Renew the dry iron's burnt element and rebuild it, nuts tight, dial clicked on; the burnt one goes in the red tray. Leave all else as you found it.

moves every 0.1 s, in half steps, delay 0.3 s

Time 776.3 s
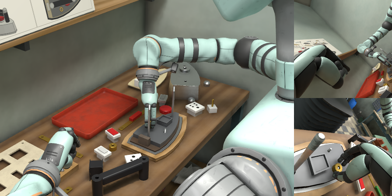C529 R507654489500600500495500400023t513522604i520557605m505557605e577610514 L467624418518553583488585449000t518463567i515461604m505463562e466610300

R502496499500486500500t500504500i500496500m500495500
R502496499500474500500t500499500i500499500m501500500
R502498499502456499500t500507498i499498499m500497498
R502498499502428499500t501514496i499495498m500495497
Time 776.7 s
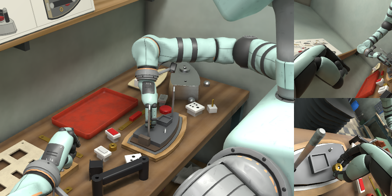C529 R507654489500600500503500400017t513523604i520553605m505553605e576609514 L467624419518553583488585449000t518463567i515461604m505463562e466610300

R501498497500404500500t501519494i499492498m499492497
R501496497500392500500
R503496498503390501500i499491497
R503496498503388501500t500517494m500493497
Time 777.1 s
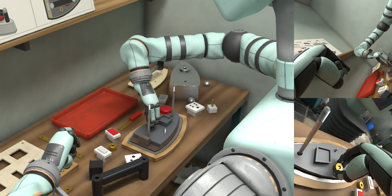C529 R507654489500600500552500414014t514525604i520553605m505552604e564602511 L467624419518553583488585449000t518463567i515461604m505463562e466610300

R503496498502388499500i498490497
R502496499502390499500
R502496499502390499500
R502496499502388499500
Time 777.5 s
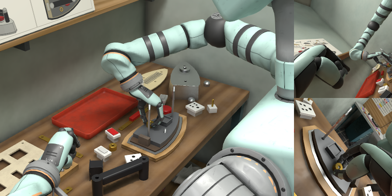C529 R507654488499600500598501481014t514526604i520553605m505551604e551588505 L467624418518553583488585449000t518463567i515461604m505463562e466610300

R503496501501388502500
R503496501501390502500e513466501
R503496501500390500500
R500498500500390500500
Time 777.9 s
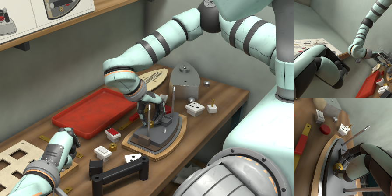C529 R507654488500600500580500561014t513526604i520553605m505552605e547577501 L467624418518553583488585449000t518463567i515461604m505463562e466610300

R501500502501390502500
R503498501501390502500
R502498499500390500500
R500498500500390500500
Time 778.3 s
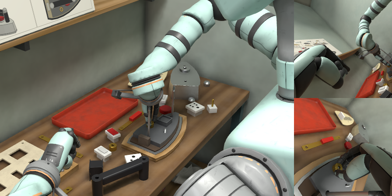C529 R507654489500600500508500600014t511526604i519553605m505552605e554570504 L467624418518553583488585449000t518463567i515461604m505463562e466610300

R502498499498392501500t503517494i499491497m500492497
R502498499498392501500
R502498499500390500500
R502498499500390500500
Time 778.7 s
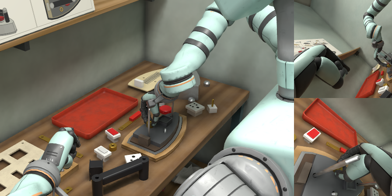C529 R507654489500600500431500572014t511526604i520552605m505552605e571568510 L468624419518553583488585449000t518463567i515461604m505463562e466610300

R502498496497398499500e536486501
R501496497497438502500
R499496498498480504500
hold
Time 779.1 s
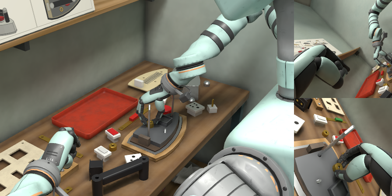C529 R507654489501600501400501499014t511527604i520553605m505552605e585566513 L467624419518553583488585449000t518463567i515461604m505463562e466610300

hold
R501496497499516498500t503513496i499493498m500494498
R501494497499538498500t501505499i500498499m500498499
R501490497499570498500t500499500i500501500m500501500
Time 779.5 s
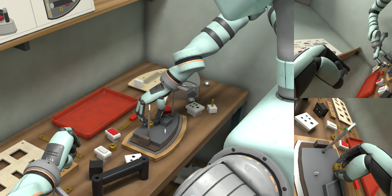C529 R507653489499600501401499490013t512526604i520553605m505552605e586566513 L467624419518553583488585449000t518463567i515461604m505463562e466610300

R501486497500600500500t500499500i500501500e457514499
R501488497501614502500t500498500i500502500m500501500e425502490
R499494498501616502500t500497500i500503500m500502500e401500477
R499498498501616502500t501497500i500503500m500504500
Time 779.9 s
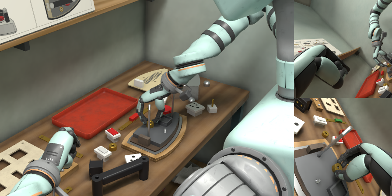C529 R507652489501600500407501537015t511526604i520554605m505553605e583569514 L467624419518553583488585449000t518463567i515461604m505463562e466610300

R500498500501616502500
R502498499502616499500t501498501
R503498498502616499500
R502496496502616499500
